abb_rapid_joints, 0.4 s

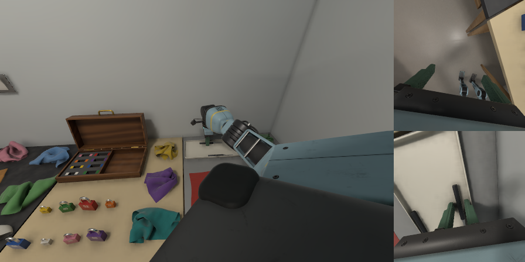R joints 74 49 -26 26 48 -85 -73, 485 -679 836, -1 1 -100, 63 -78 -1, 24. L joints 86 43 -67 89 73 -97 42, 535 275 931, 0 0 -100, 0 -100 0, 110. Torso joints 465. Base. Head -54 34. Camera 127 -72 1401, 48 -67 -57, -81 -58 0
T_ROB_R: MoveAbsJ [74.3,48.6,-25.9,25.6,48.3,-84.8,-72.7], vmax, fine, tool0;
T_ROB_R: g_MoveTo 24.3;
T_ROB_L: MoveAbsJ [86.1,42.9,-66.9,89.4,73.3,-96.6,42.2], vmax, fine, tool0;
T_ROB_L: g_MoveTo 110.0;
Set_torso [464.7];
Set_base [0.0,0.0,0.0];
Set_head [-54.3,34.4];

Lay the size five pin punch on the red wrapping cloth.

T_ROB_R: MoveAbsJ [74.3,48.6,-25.8,25.7,48.3,-84.8,-72.2], vmax, fine, tool0;
T_ROB_R: g_MoveTo 16.3;
Set_head [-54.2,34.4];
